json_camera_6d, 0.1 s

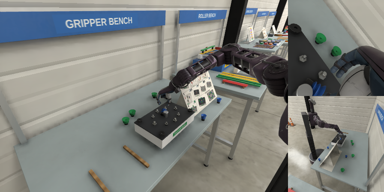R 114 44 886, 2 88 47, -89 -20 41, 35, tips 12 15 104, 20 63 106, 5 63 105, -9 33 56, -18 33 50. Base. Camera 635, -3 -88 -47
{"arm": {"position": [0.114, 0.044, 0.886], "rotation": [-0.451, 0.432, -0.781, -0.892, -0.195, 0.407], "gripper": 0.035, "thumb": [0.012, 0.015, 0.104], "index": [0.020, 0.063, 0.106], "middle": [0.005, 0.063, 0.105], "ring": [-0.009, 0.033, 0.056], "little": [-0.018, 0.033, 0.050]}, "base": [0.000, 0.000, 0.000]}

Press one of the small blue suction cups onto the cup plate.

{"arm": {"position": [0.117, 0.050, 0.891], "rotation": [-0.435, 0.309, -0.846, -0.900, -0.182, 0.396], "gripper": 0.036, "thumb": [0.012, 0.015, 0.104], "index": [0.019, 0.063, 0.106], "middle": [0.005, 0.063, 0.105], "ring": [-0.009, 0.033, 0.056], "little": [-0.018, 0.033, 0.050]}, "base": [0.000, 0.000, 0.000]}
